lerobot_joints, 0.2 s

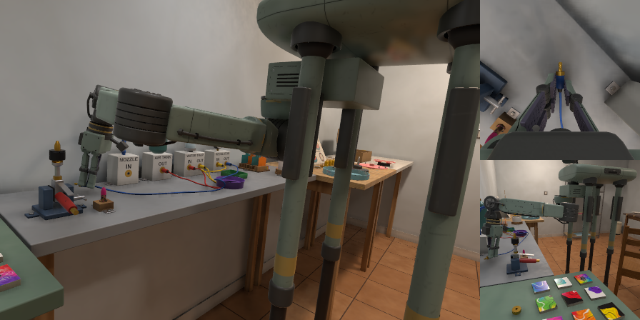R joints -81 94 84 102 94 90 117, 700 280 39, 14 12 -98, 67 -75 0, 14. Torso joints 618. Base. Camera -146 640 259, 61 -78 -14, -77 -63 9
{"j1.pos": -80.6, "j2.pos": 94.5, "j3.pos": 84.3, "j4.pos": 101.7, "j5.pos": 94.1, "j6.pos": 89.8, "j7.pos": 117.0, "grip.pos": 11, "t1.pos": 617.7, "forward.pos": 0.0, "left.pos": 0.0, "turn_left.pos": 0.0}

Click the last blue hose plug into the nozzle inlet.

{"j1.pos": -83.1, "j2.pos": 97.6, "j3.pos": 80.9, "j4.pos": 107.8, "j5.pos": 93.5, "j6.pos": 90.2, "j7.pos": 118.2, "grip.pos": 0, "t1.pos": 617.7, "forward.pos": -0.1, "left.pos": 0.0, "turn_left.pos": 0.0}
